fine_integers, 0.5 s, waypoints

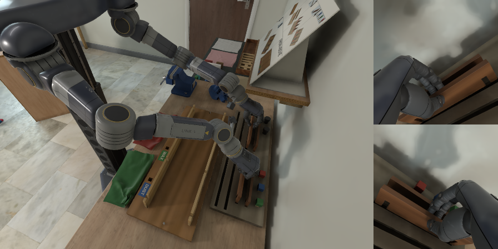R 734 -118 86, 5 0 -100, 100 0 5, 4, tips 15 38 124, 24 57 125, 6 57 125, -10 42 56, -22 42 51. L 732 142 87, 17 0 -99, -99 0 -17, 4, tips 15 -37 124, 24 -56 125, 6 -56 125, -10 -42 56, -22 -42 51. Base. Camera 642 -518 720, -23 64 -74, 94 35 1
73382,-11786,8615,21963,21983,556,364,1514,3819,12375,2404,5664,12523,565,5703,12464,-996,4231,5617,-2179,4172,5075,73151,14189,8694,-21335,21287,-1826,372,1516,-3725,12351,2366,-5604,12491,589,-5589,12501,-1015,-4236,5607,-2185,-4154,5123,0,0,0

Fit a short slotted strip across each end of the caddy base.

63013,-20708,16315,18445,25076,582,0,1717,5862,11532,2176,4583,12113,608,4767,11996,-1042,4177,5683,-2106,4090,5134,62894,15250,16369,-18367,24777,-1058,0,1718,-5745,11512,2177,-4663,12131,587,-4525,11995,-1027,-4260,5575,-2118,-4066,5193,22,10,2
